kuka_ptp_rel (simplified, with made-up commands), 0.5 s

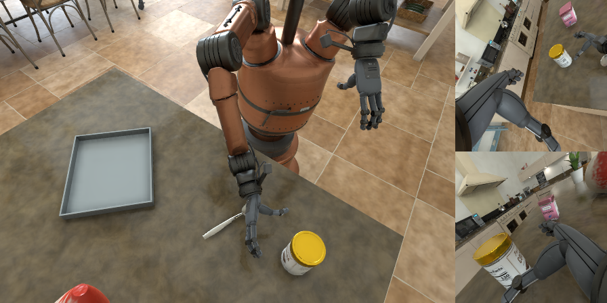R joints 24 68 7 82 149 47 -109, 700 -223 97, 69 69 -24, 71 -71 0, 81, tips 13 -31 89, 18 110 90, 3 111 91, -11 111 88. L joints -42 27 -11 104 -53 38 67, 491 -27 317, 0 0 -100, -100 0 0, 81, tips 12 31 89, 18 -110 90, 3 -111 91, -11 -111 88. Torso joints 222. Camera 884 -406 744, -57 12 -81, 16 99 4

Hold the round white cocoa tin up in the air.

R: PTP_REL {A1 -1.62, A2 3.39, A3 0.05, A4 -4.58, A5 1.16, A6 -1.33, A7 -0.25}
R: SET_thumb({thumb_x 0.7, thumb_y 12.6, thumb_z 9.6})
R: SET_index({index_x 0.1, index_y -12.0, index_z 10.1})
R: SET_middle({middle_x -0.1, middle_y -13.0, middle_z 10.0})
R: SET_ring({ring_x -0.1, ring_y -13.1, ring_z 9.1})
L: PTP_REL {A1 0.05, A2 0.05, A3 0.01, A4 -0.06, A5 0.04, A6 -0.02, A7 -0.06}
